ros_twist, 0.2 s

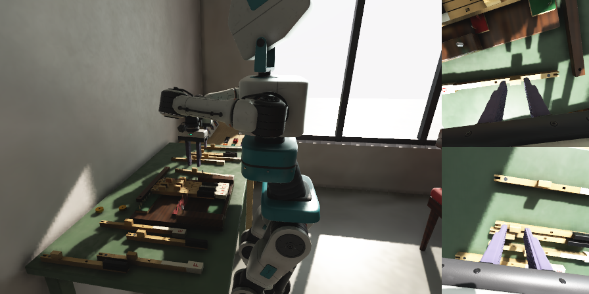R 420 -391 59, 0 0 -100, -100 -2 0, 36. L 384 -138 59, 0 0 -100, 99 -11 0, 36. Base. Camera 47 871 525, 19 -92 -34, -98 -20 -1

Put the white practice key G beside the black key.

right_twist: {linear: {x: 0.000, y: 0.000, z: 0.000}, angular: {x: 0.00, y: 0.00, z: 0.00}}
right_gripper: {position: 0.036}
left_twist: {linear: {x: 0.000, y: -0.003, z: -0.031}, angular: {x: 0.00, y: 0.00, z: 0.00}}
left_gripper: {position: 0.036}
cmd_vel: {linear: {x: 0.000, y: 0.000}, angular: {z: 0.00}}
